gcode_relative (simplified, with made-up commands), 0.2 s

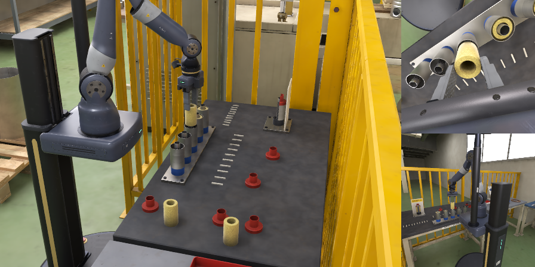R 360 147 205, 0 0 -100, 26 96 0, 42. Base. Camera 813 -1412 908, -23 86 -45, 97 26 0

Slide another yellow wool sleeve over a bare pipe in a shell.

G91 G1 X0.1 Y-0.2 Z-20.7 A0.0 B0.0 C0.0 S32.4
